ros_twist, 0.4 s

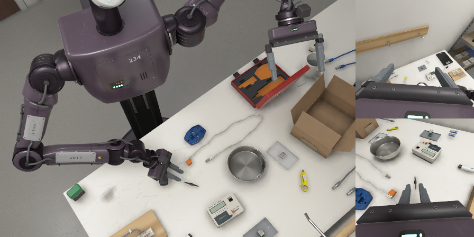R 340 52 817, 43 57 -71, 80 -60 0, 22. L 376 418 1357, 78 -12 -62, -19 -98 -5, 110. Base. Camera 805 15 2151, -46 8 -88, 33 94 -9

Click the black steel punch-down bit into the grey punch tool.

right_twist: {linear: {x: 0.005, y: 0.005, z: -0.020}, angular: {x: 0.00, y: 0.00, z: -0.02}}
right_gripper: {position: 0.022}
left_twist: {linear: {x: 0.000, y: 0.000, z: 0.000}, angular: {x: 0.00, y: 0.00, z: 0.00}}
left_gripper: {position: 0.110}
cmd_vel: {linear: {x: 0.000, y: 0.000}, angular: {z: 0.000}}
